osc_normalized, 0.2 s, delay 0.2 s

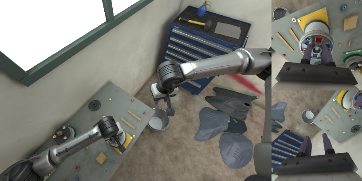R 400 -230 348, 1 0 -100, 16 99 1, 35. L 390 30 136, 2 0 -100, -2 100 0, 29. Base. Head -24 59. Camera 222 -28 824, 47 -21 -85, -41 -91 0

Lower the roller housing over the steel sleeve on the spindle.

[0.000, 0.000, 0.000, 0.000, 0.000, 0.000, 0.25, -0.004, -0.001, -0.035, 0.000, 0.000, 0.000, 0.53, 0.000, 0.000, 0.000, 0.000, 0.000]
